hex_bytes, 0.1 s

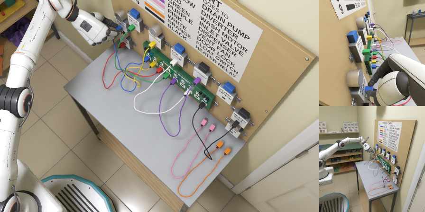R -197 1170 846, 50 73 46, 56 13 -82, 1, tips 18 52 176, 22 84 179, 10 64 89, -14 61 79, -31 60 72. Base. Camera 1368, -1 92 38, 100 1 0

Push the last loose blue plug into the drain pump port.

7F78057EE800800800FFF7FD7D88117F8827815800800800800800800800800800800800800
